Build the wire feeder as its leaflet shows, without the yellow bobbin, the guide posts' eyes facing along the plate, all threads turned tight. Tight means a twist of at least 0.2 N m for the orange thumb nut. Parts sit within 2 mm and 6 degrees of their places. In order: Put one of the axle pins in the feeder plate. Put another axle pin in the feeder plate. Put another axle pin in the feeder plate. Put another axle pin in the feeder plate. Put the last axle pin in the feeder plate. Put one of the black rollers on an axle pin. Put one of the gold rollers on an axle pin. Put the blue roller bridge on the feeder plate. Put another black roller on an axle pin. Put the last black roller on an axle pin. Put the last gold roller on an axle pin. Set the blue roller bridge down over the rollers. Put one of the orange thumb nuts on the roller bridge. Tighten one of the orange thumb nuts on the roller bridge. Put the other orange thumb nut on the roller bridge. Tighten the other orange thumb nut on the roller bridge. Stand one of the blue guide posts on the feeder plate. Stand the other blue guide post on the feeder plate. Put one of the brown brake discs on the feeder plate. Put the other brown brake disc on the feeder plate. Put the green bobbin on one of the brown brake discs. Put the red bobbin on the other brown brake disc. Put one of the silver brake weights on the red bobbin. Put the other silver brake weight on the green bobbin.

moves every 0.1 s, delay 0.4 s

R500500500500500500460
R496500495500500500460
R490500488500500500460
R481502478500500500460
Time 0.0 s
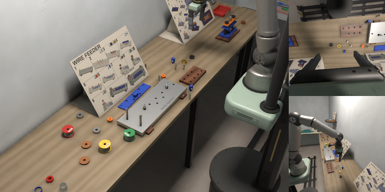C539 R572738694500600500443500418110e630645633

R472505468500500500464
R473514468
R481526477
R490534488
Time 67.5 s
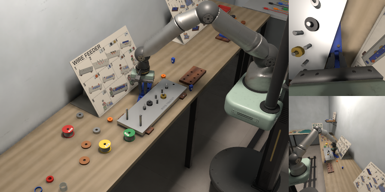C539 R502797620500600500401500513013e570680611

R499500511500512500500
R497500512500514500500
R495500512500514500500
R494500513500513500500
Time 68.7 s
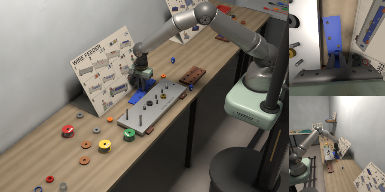C539 R500797630500600500410500544013e569682614

R501466498
R503458494500499500500
R509462481500493500500
R514474469500487500500
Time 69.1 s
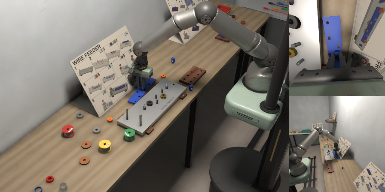C539 R500792630500600500410500544013e570680613

R518487459500483499500
R520496454500481499500
R520500451500480500500
R521500452500480500500
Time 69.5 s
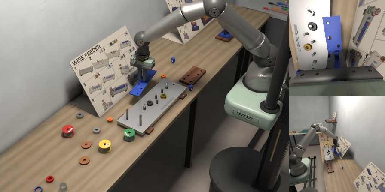C539 R503777622499600500406500534013e579670610

R521499452500481500500
R521500452500481500500
R521500451500481499500
R521500452500481499500
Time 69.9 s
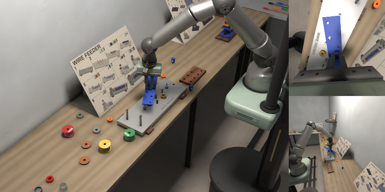C539 R512776601500600500400500505013e586665603

R521500452500481500500
R521499451499481500500
R521499451499481500500
R521500453500480500500
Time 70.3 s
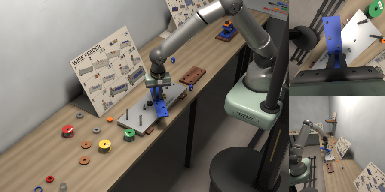C539 R521776580500600500403501476013e591663597

R520502456500479500500
R517506461500479500500
R513514470500486500500
R510523478
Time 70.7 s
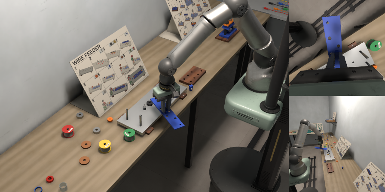C539 R530776559500600500414500448013e594662590

R505531487
R502533494
R500529499
R500522501
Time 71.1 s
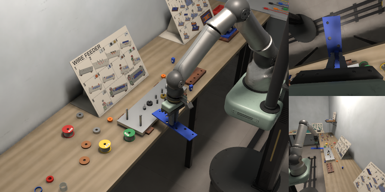C539 R536782545500600500427500432013e593666584

R500511501
R500503500
hold
hold
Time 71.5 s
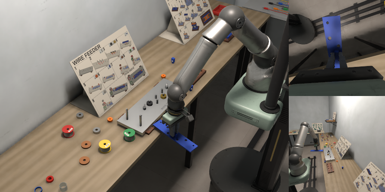C539 R536795543500600500427500432013e588672580

R500501500
R500503502
R494503507
R488501513
R482499519
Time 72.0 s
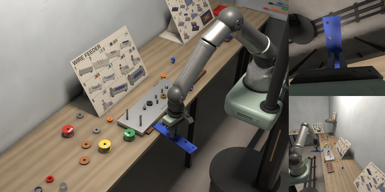C539 R536796543500600500427500432013e588672579

R478499523
R476500525
R477500524
R481500520
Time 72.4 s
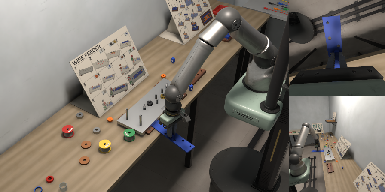C539 R532797548500600500427500432013e585673582

R486500517e491503512
R493500513500504500500
R500499511500508500500
R507499510500511500500
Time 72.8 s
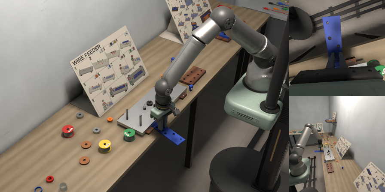C539 R522797559500600500427500432013e580675588

R512499510500512500500
R514500510500512500500
R515500509500510500500
R514500509500509500500
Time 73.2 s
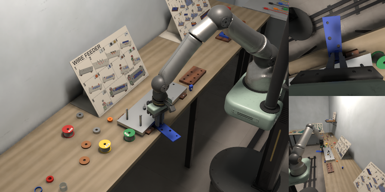C539 R522796564500600500420500440013e580674590

R513500510500508500500
R513500511501507499500
R513500512501507499500
R513500512500508500500
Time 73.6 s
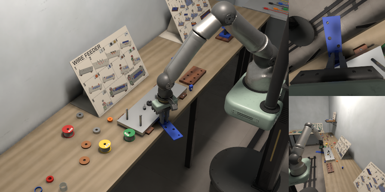C539 R528797568500600500411500454013e584670591

R512499513500509500500
R512500513500510500500
R511500512500511499500
R509499511500511500500
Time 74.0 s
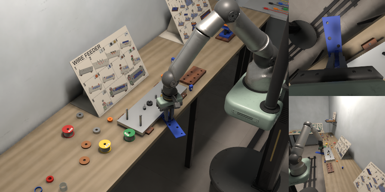C539 R533797573500600500407500464013e587667592

R507500509500509500500
R506500500
R505500492500497500500
R508500490500491500500
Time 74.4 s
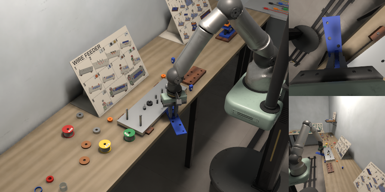C539 R538796578500600500402500479013e589665593

R511499492500488500500
R513499493500488500500
R514500493500487500500
R514500495500487500500
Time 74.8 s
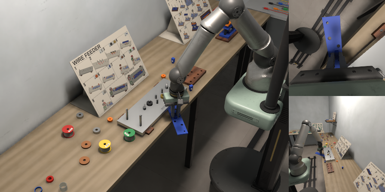C539 R541797576500600500403500477013e591664593

R513500498500487500500
R513500500500487499500
R513500500500487499500
R514500500500488500500
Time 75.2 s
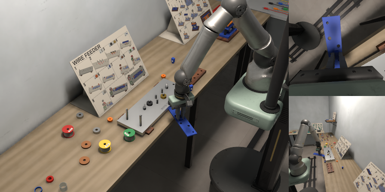C539 R547797574500600500409500458013e593662593

R513499500500488500500
R512499500500489500500
R509500500500491500500
R506500500500494500500
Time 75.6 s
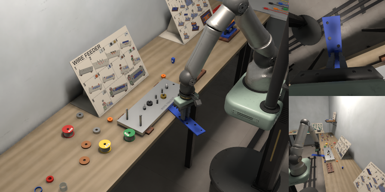C539 R553797574500600500419500441013e595660594

hold
hold
R499500500
hold
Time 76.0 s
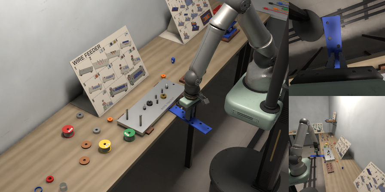C539 R557796573500600500428500430013e596659595

hold
R495500506500501500500
R489500511
R485500516500501500500
R483500519500502500500
R482500520500502500500
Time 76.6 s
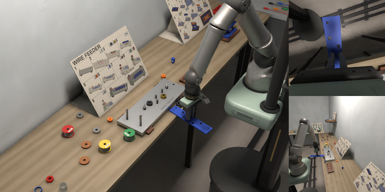C539 R556796574500600500428500431013e596659596

R481500520500502500500
R481500520
R481500519500502500500
R484500516
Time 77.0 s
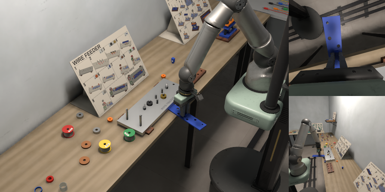C539 R549797582500600500426500433013e592661600

R487499513
R493499508501496501500
R498500504501492501500
R501500501500489500500
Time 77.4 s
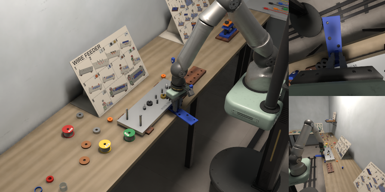C539 R541797590501600500424500434013e588662605

R501500501500487500500
R500500500500486500500
R500499498500485500500
R499499497499485500500
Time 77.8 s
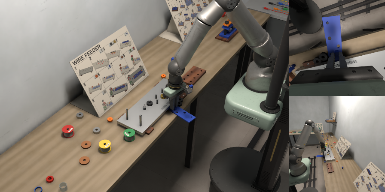C539 R539797593500600500432500427013e588663607

R500500497499486500500
R500500498500486500500
R500500497500486500500
R499500497500486500500
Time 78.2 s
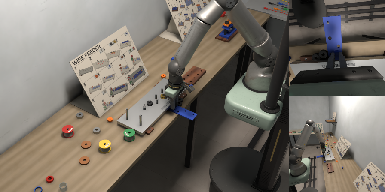C539 R539796593500600500449500414013e587663609

R498500497500486500500
R497500495500486500500
R497500495500486500500
R496500493500486500500
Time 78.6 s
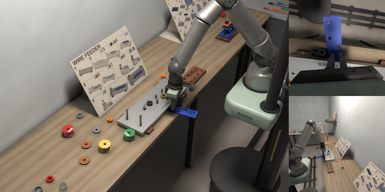C539 R539797592500600500468500405013e587663610

R495500492500486500500
R493500490500486500500
R492499488500485500500
R493500487499485500500
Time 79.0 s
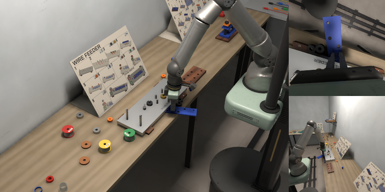C539 R538797590500600500488500401013e585664611

R495500488499486500500
R500500490500486500500
R505500491500486500500
R511500492500487500500
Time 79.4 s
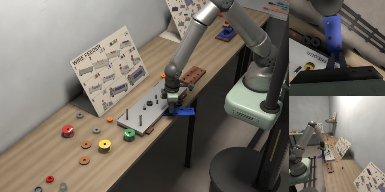C539 R535797585500600500510500400013e583666611

R514499495500488500500
R514499495500489500500
R512500495499491500500
R510500497499496500500
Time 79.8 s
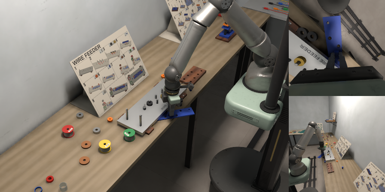C539 R536797581500600500529500404013e583666611

R508500501500502500500
R506500502500506499500
R506500502500506499500
hold
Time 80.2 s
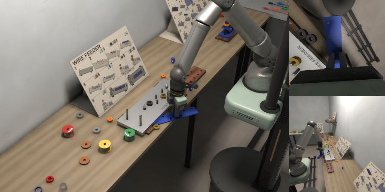C539 R542797579500600500540500408013e585664610

hold
hold
R507500503500497500500
R514500505500493500500
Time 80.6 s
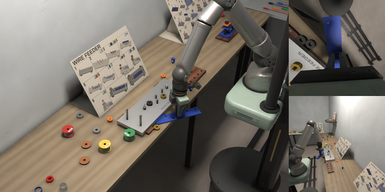C539 R544797580500600500534500406013e586664610

R516500502500486500500
R514500496500479500500e503498506
R507499488500476500500e499501503
R500499483500476500500e494505499
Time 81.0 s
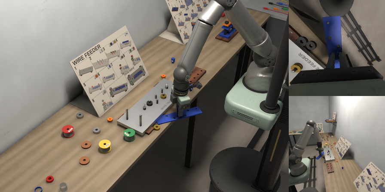C539 R547797581500600500539500408013e587663611

R493500479500476500500e490508498
R489500478500476500500e488510498
R486500479500476500500e487512499
R484500482500476500500e486512501
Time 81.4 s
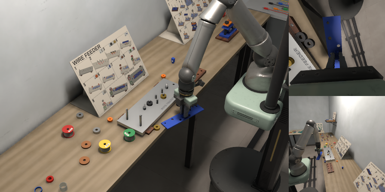C539 R550796576500600500567500426013e587663612

R481500488500476500500e486513505
R479500494499476501500
R478500505499479501500
R480500513500483500500
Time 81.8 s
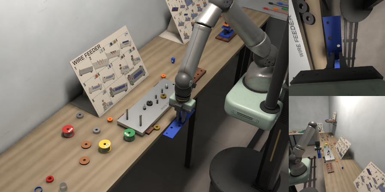C539 R544796568500600500590500456013e581668611

R485500516500488500500
R492500515500494500500
R497500515
R499500515
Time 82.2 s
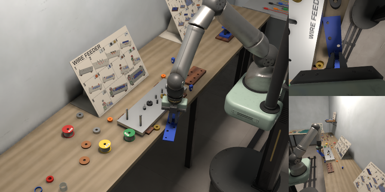C539 R535797569500600500599500486013e576673617

R500500515
R502500514500502500500
R503500515500503500500
R503499514500503500500
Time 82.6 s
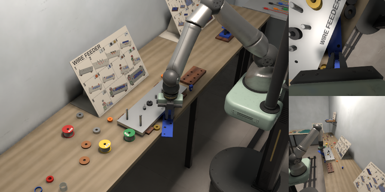C539 R533797576500600500600500492013e576673622

R502499511
R503500508501502500500
R504500503501504500500
R504500498500505500500
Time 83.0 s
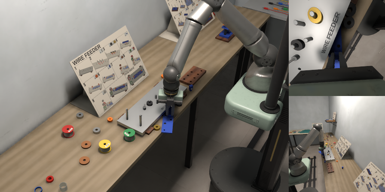C539 R534797582500600500599500488013e578671625

R504500495500505500500
R504500495500505500500
hold
hold
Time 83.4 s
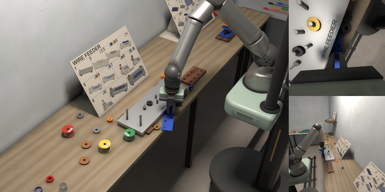C539 R535797584500600500599500483013e579670625

hold
R497499495500497500500
R494499490500495500500
R493500482500494500500
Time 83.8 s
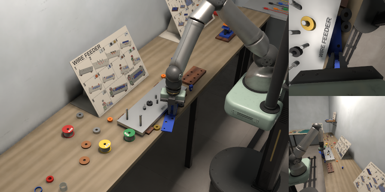C539 R536797582500600500598500479013e580670623

R494500475500495500500
R499499472500501500500
R505499473500508500500
R512499477499516500500
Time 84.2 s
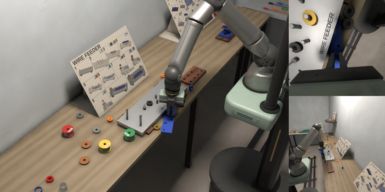C539 R534796578500600500599500485013e578671622

R516497482499521500500
R516487490500519500500
R513476498500514500500
R506468510500509500500
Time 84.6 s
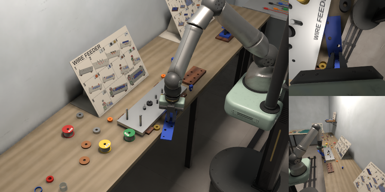C539 R536796566500600500597500474013e577672614

R498465520500505500500
R489473532500503499500
R480484542500503499500
R474492547500503500500
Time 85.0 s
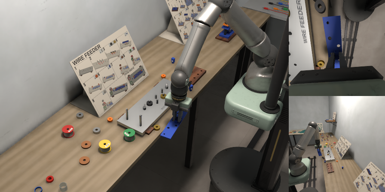C539 R541787566500600500588500453013e585664613

R472495547500502500500
R469498546500502500500
R467501544501503500500
R468501540501503501500
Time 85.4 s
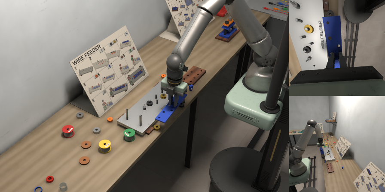C539 R534779583500600500586500449013e590661623

R471502535500502501500
R473502529500501500500
R476504523
R484511515e488513510
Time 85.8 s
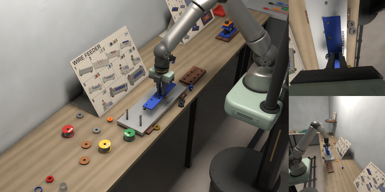C539 R520778602500600500584500445013e586665632

R491519509
R497521503500501501500
R500518500
R501510499
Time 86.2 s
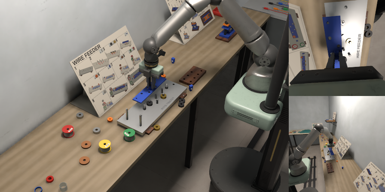C539 R511781612501600500583499445013e581671637

hold
hold
hold
R500502500
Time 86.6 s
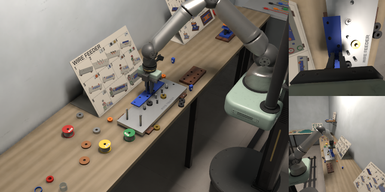C539 R510788613500600500583500444013e577675638

R500505500
hold
hold
R501500500
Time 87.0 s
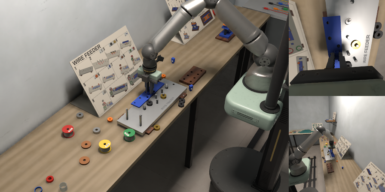C539 R510789613500600500583500444013e577675638

hold
R500500500500500500511
hold
hold
hold
